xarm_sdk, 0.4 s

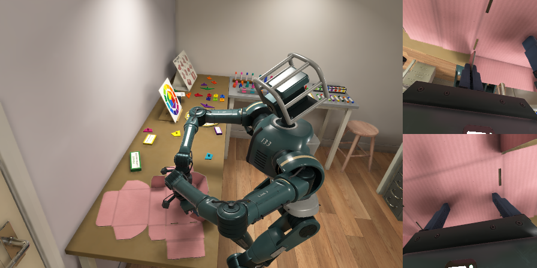R 441 -31 15, 1 0 -100, 0 -100 0, 99. L 380 129 68, -47 -1 -88, 1 -100 1, 3. Base. Camera 494 873 916, -12 -84 -52, -99 11 5
right.set_servo_cartesian([441.1, -30.8, 14.8, -180.0, -0.6, 0.0])
right.set_gripper_position(766)
left.set_servo_cartesian([380.4, 128.7, 67.6, 179.6, 28.0, 0.5])
left.set_gripper_position(23)
base.move(0.0, 0.0, 0.0)

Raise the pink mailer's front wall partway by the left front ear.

right.set_servo_cartesian([438.4, -32.1, -3.2, -179.6, 0.2, 1.0])
right.set_gripper_position(767)
left.set_servo_cartesian([407.5, 130.0, 33.9, 179.7, 41.8, 1.1])
left.set_gripper_position(31)
base.move(-0.1, 0.0, 0.0)
